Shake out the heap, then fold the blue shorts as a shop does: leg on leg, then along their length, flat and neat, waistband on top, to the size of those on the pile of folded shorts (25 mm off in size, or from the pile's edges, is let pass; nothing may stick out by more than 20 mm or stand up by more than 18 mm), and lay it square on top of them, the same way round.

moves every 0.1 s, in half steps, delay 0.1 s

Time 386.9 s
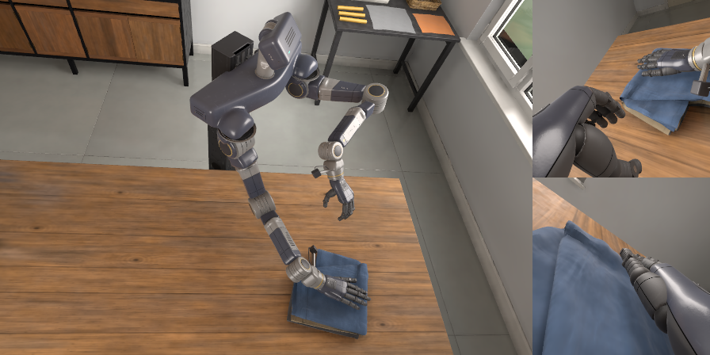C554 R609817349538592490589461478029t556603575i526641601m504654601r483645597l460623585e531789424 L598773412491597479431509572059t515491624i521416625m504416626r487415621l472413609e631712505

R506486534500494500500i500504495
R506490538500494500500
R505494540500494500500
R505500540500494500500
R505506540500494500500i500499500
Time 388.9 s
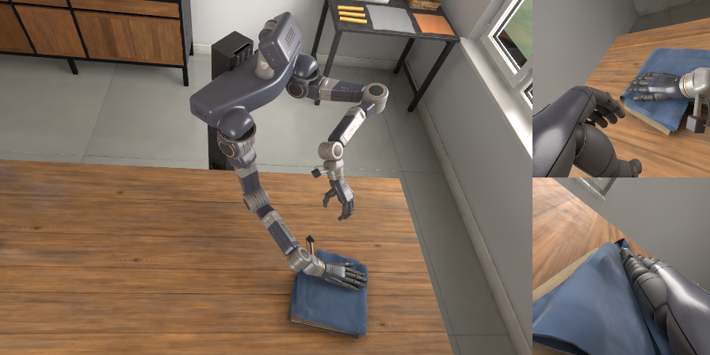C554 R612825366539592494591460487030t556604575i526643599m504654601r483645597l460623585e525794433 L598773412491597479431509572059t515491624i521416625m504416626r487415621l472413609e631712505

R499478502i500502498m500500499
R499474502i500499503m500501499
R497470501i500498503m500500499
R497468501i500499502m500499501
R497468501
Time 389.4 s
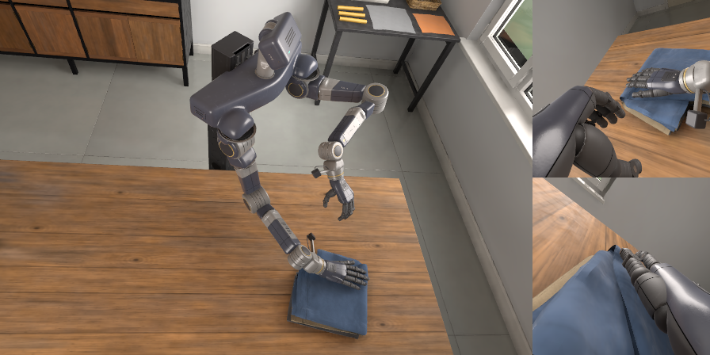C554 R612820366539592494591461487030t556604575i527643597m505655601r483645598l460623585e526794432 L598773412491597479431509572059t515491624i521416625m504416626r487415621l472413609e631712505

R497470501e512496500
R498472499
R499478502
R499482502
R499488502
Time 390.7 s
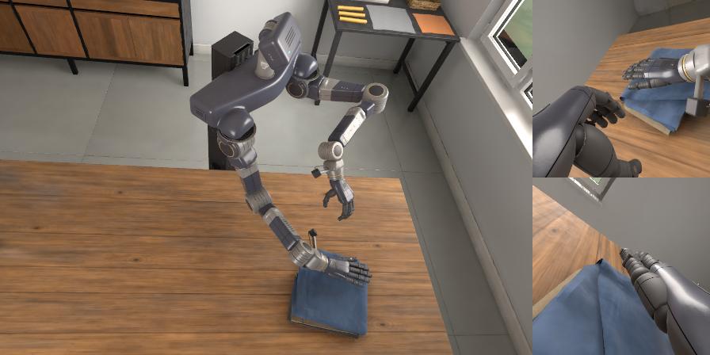C554 R611811365539592494591461487030t556604575i527644596m505653602r483645598l460623585e528793432 L598773412491597479431509572059t515491624i521416625m504416626r487415621l472413609e631712505

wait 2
R489498503
R479498504
R467498504499502497500
R459500507
R454500508
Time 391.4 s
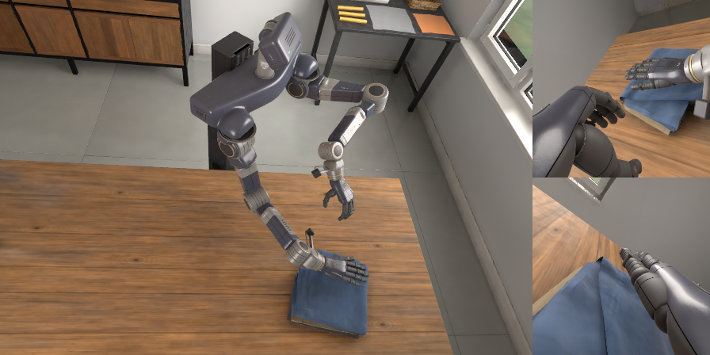C554 R608811366540592494591460486030t556604575i527644596m505653602r483645598l460623585e525794433 L598773412491597479431509572059t515491624i521416625m504416626r487415621l472413609e631712505

R449498508500502500500
R445500508501502498500
R445500508
R448500507498502499500
R448500507498502499500
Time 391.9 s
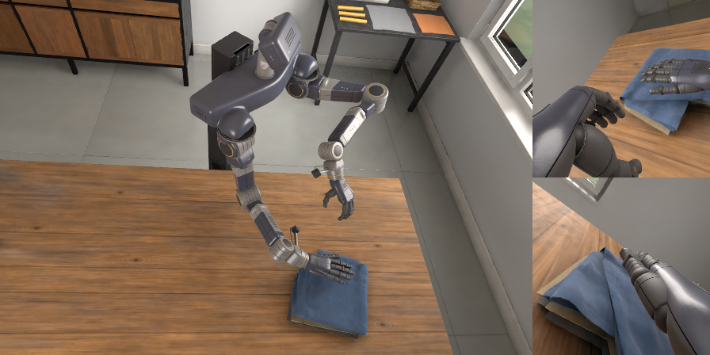C554 R594811368541591493590459485030t556604575i527644596m505653602r483645598l460623585e517797438 L598773412491597479431509572059t515491624i521416625m504416626r487415621l472413609e631712505

R448500507501502498500
R448502507
R445502508501502498500
R443502507
R441502506498502499500
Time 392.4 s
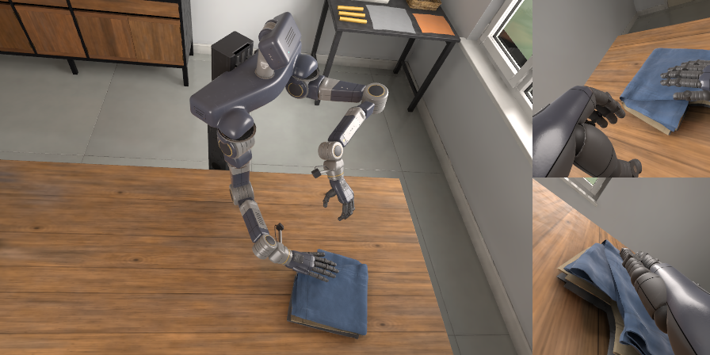C554 R579812369542590492589457484030t556604575i527644596m505653602r483645598l460623585e510799443 L598773412491597479431509572059t515491624i521416625m504416626r487415621l472413609e631712505

R441504506
R446506506500502500500
R450508506501504498500
R459510507
R469514505
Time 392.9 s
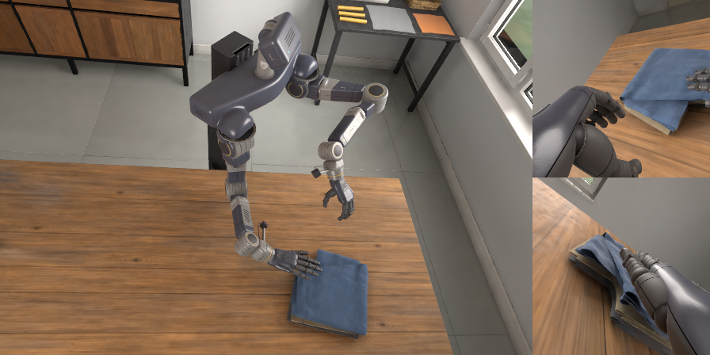C554 R564813370543590491588456482030t556604575i527644596m505653602r483645598l460623585e504799449 L598773412491597479431509572059t515491624i521416625m504416626r487415621l472413609e631712505

R479518504
R487518502
R494510503
hold
hold
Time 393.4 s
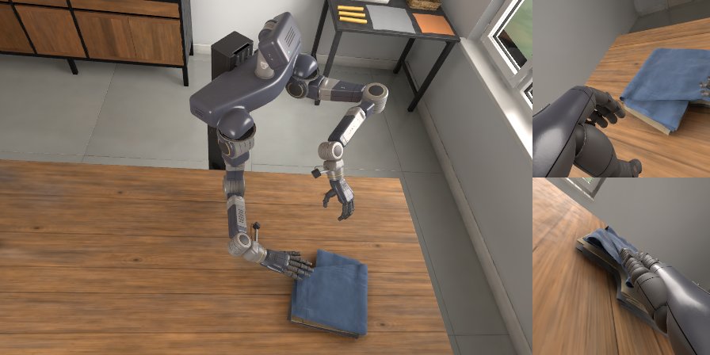C554 R559818371543590491588456481030t556604575i527644596m505653602r483645598l460623585e502799451 L598773412491597479431509572059t515491624i521416625m504416626r487415621l472413609e631712505

hold
R500504500
R500508500
R499514502
R501518503
R501520503
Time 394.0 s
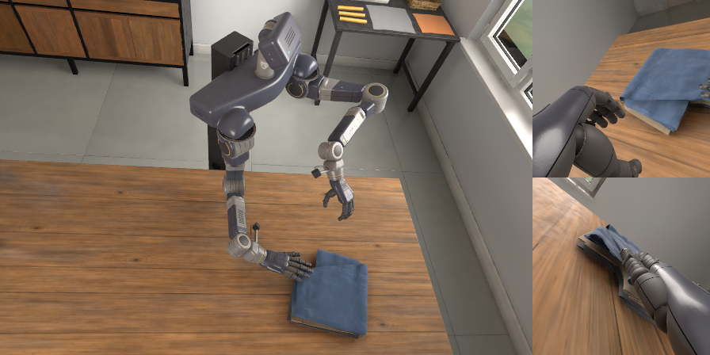C554 R559820371543590491588456481030t556604575i527644596m505653602r483645598l460623585e502799451 L598773412491597479431509572059t515491624i521416625m504416626r487415621l472413609e631712505

R499522502
R499520502
R499518502
R499514502
R499510502
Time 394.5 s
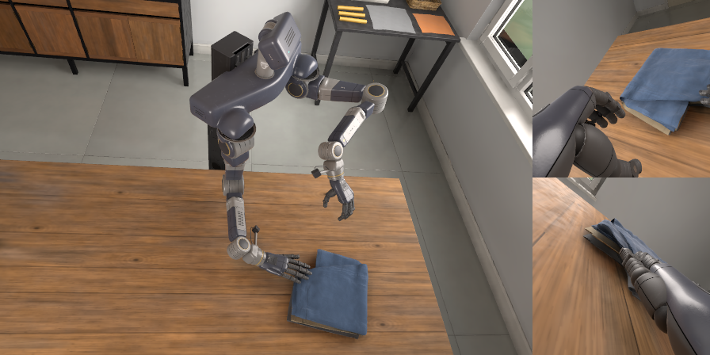C554 R559826371543590491588456481030t556604575i527644596m505653602r483645597l460623585e501799452 L598773412491597479431509572059t515491624i521416625m504416626r487415621l472413609e631712505

hold
hold
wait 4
R500492500
R500482500r499500500
R499470502
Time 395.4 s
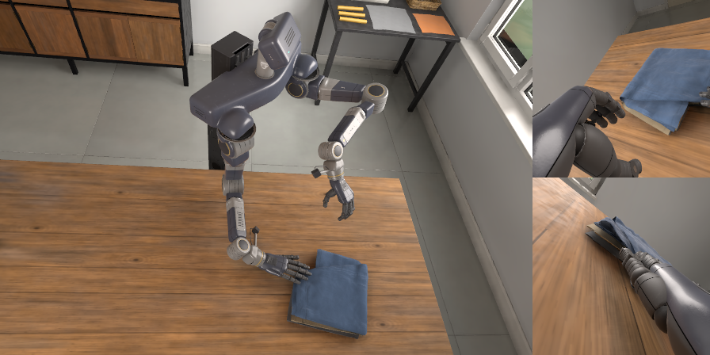C554 R559826371543590491588456481030t556604575i527644596m505654602r483645597l460623585e501799452 L598773412491597479431509572059t515491624i521416625m504416626r487415621l472413609e631712505

R499460502501500503500
R500454500
R502454501r501500500
R500454500501498503500
R499452495500496504500
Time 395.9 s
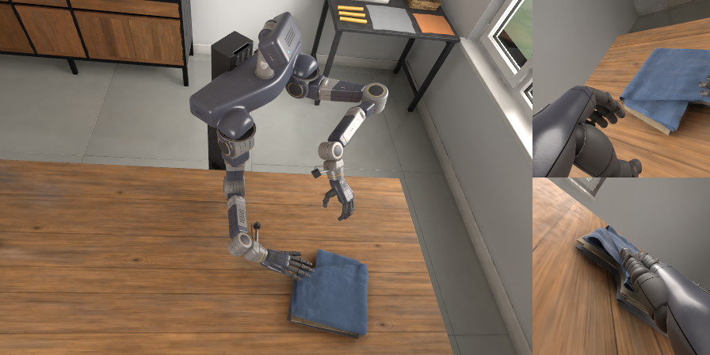C554 R559816371542590491588457481030t556604575i527644596m505653602r482645597l460623585e503799450 L598773412491597479431509572059t515491624i521416625m504416626r487415621l472413609e631712505

R498454487500496504500
R499454481500494504500
R501454478500494504500
R501454475501494505500
R499456469501494505500
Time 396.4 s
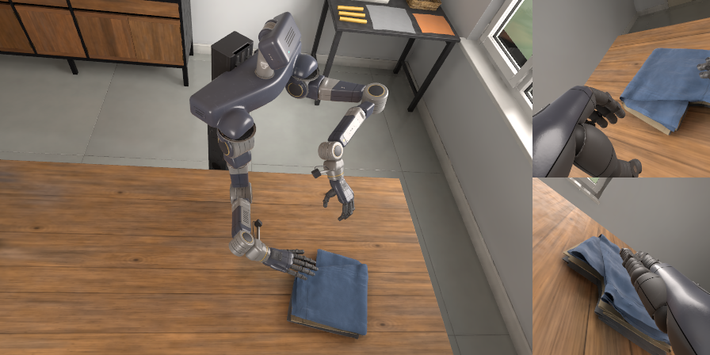C554 R559804367538592493591461485030t556604575i527644596m505653602r483645597l460623585e511798440 L598773412491597479431509572059t515491624i521416625m504416626r487415621l472413609e631712505

R500458468500494504500
R500460468499494506500
R498460467499494506500
R498462467500494504500e530470444
R500466468500494504500
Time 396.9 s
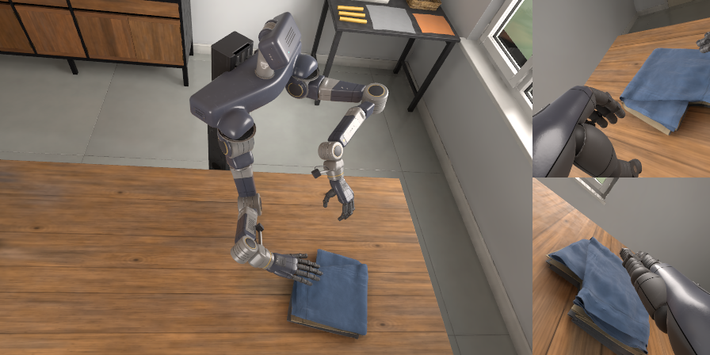C554 R559793357534594495594466490030t556604575i527644596m505653602r483645597l460623585e520793423 L598773412491597479431509572059t515491624i521416625m504416626r487415621l472413609e631712505

R503468467499494506500
R503470467499494506500
R503470467499494506500
R501470466498494508500
R504472465498494508500
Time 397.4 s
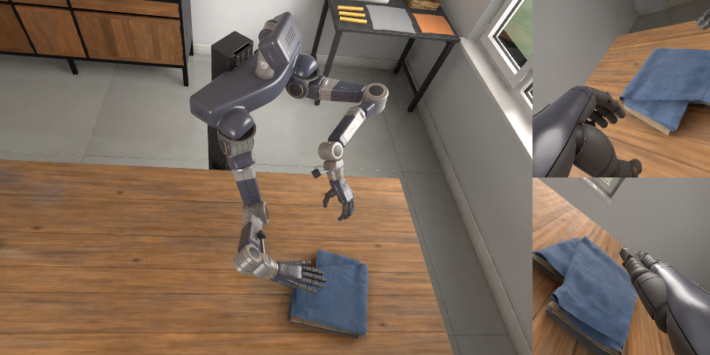C554 R559785348529596497596471496030t556604575i527644596m505653602r483645597l460623585e525784409 L598773412491597479431509572059t515491624i521416625m504416626r487415621l472413609e631712505

R505474464497494505500
R504474461497494505500
R505474459499494506500
R505476459498494508500
R506478457496494507500
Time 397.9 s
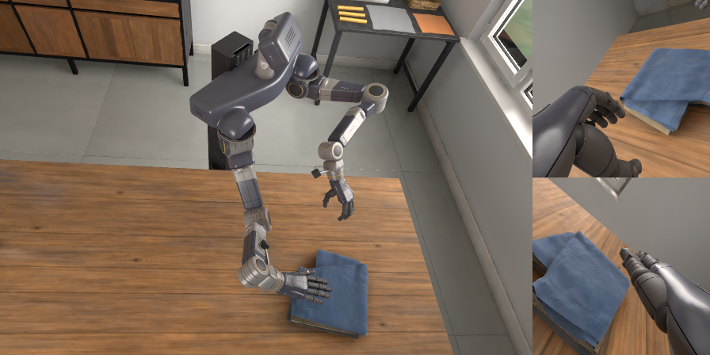C554 R560778336523597497597477503030t556604575i527644596m505653602r483645597l460623585e526774397 L598773412491597479431509572059t515491624i521416625m504416626r487415621l472413609e631712505

R507478456497494505500
R507480456499494506500
R506482457497494505500
R505486464497494505500
R504488472498496503500
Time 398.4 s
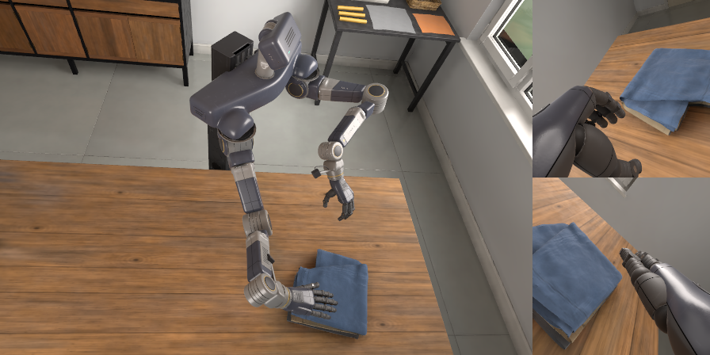C554 R562773324516599497598484509030t556604575i527644596m505653602r483645597l460623585e525761386 L598773412491597479431509572059t515491624i521416625m504416626r487415621l472413609e631711505

R504492481499498502500
R502494492
R500496500
hold
hold
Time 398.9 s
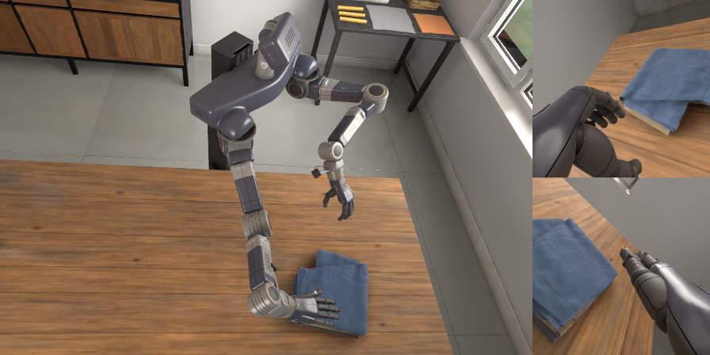C554 R563772318515599497598486511030t556604575i527644596m505653602r483645597l460623585e524754383 L598773412491597479431509572059t515491624i521416625m504416626r487415621l472413609e631711505

hold
hold
R500498504
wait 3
Rt503499500i499498502
Rt518481511i498490511m500494506r500498502
Rt521453530i496480519m500479517r502489511l502497504
Rt500424544i495472522m499470519r503479518l505494507
Rt458408541i496473518m499461517r504469520l509487513
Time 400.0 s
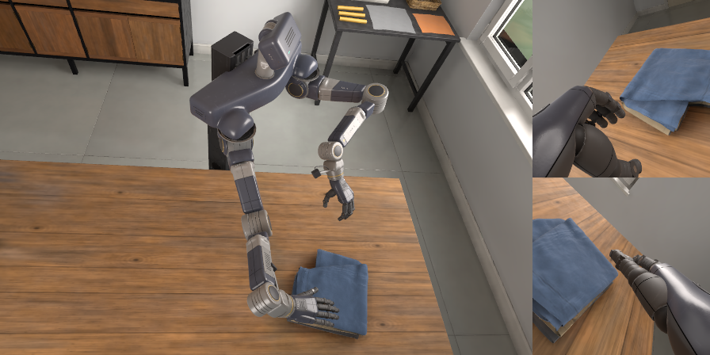C554 R563772319515599497598486511038t571588585i525635606m505647609r483642600l461622586e524754383 L598773412491597479431509572059t515491624i521416625m504416626r487415621l472413609e631711505

Rt445426523i498480510m500472508r503480512l509487512
Rt456455506r502484507l506490509
Rt480479497i500496502m500495501r501491503l503496503
Rt491492498l502496503
Rt493497499
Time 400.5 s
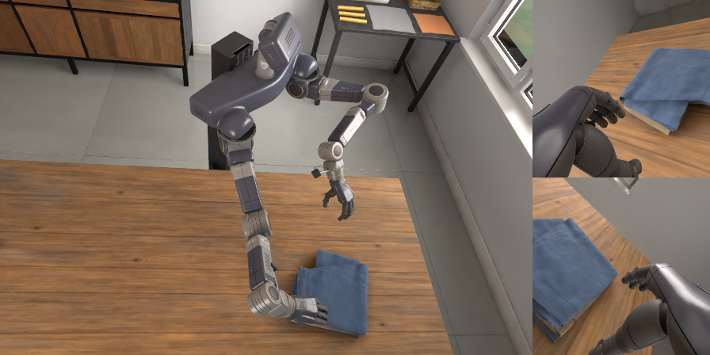C554 R563772319515599497598486511096t522491624i521607624m504607625r487610621l471607600e524754383 L598773412491597479431509572059t515491624i521416625m504416626r487415621l472413609e631711505

Rm500499500
hold
hold
hold
hold
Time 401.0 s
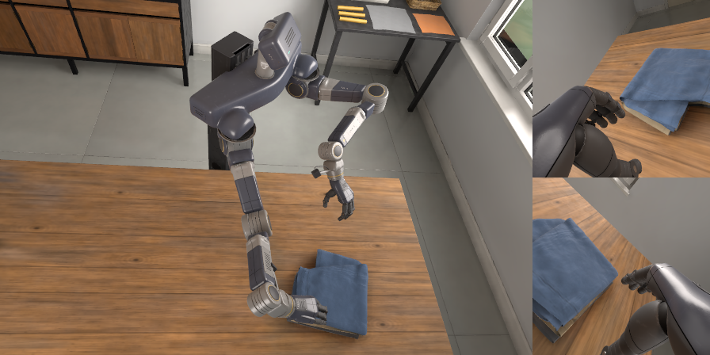C554 R563772319515599497598486511096t515488623i521606624m504606625r487607622l472604602e524754383 L598773412491597479431509572059t515491624i521416625m504416626r487415621l472413609e631711505

hold
hold
hold
hold
hold
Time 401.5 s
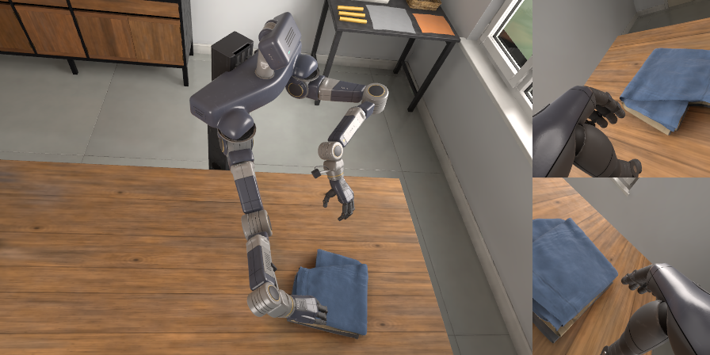C554 R563772319515599497598486511096t515488623i521606624m504606625r487607622l472604602e524754383 L598773412491597479431509572059t515491624i521416625m504416626r487415621l472413609e631711505

done
